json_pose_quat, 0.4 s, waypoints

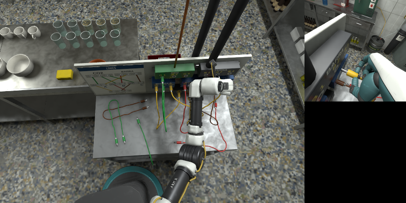R 504 -669 1122, 38 -7 -92, -19 -98 0, 1, tips 18 37 105, 19 61 107, 6 45 62, -10 43 56, -22 42 51. Base. Camera 165 -232 2003, 35 -8 -93, -24 -97 -1
{"arm": {"position": [0.504, -0.669, 1.122], "rotation": [0.017, 0.975, -0.095, 0.198], "gripper": 0.001, "thumb": [0.018, 0.037, 0.105], "index": [0.019, 0.061, 0.107], "middle": [0.006, 0.045, 0.062], "ring": [-0.010, 0.043, 0.056], "little": [-0.022, 0.042, 0.051]}, "base": [0.000, 0.000, 0.000]}

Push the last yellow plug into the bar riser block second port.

{"arm": {"position": [0.516, -0.668, 1.122], "rotation": [0.018, 0.977, -0.096, 0.190], "gripper": 0.000, "thumb": [0.022, 0.057, 0.092], "index": [0.022, 0.040, 0.094], "little": [-0.022, 0.042, 0.050]}}
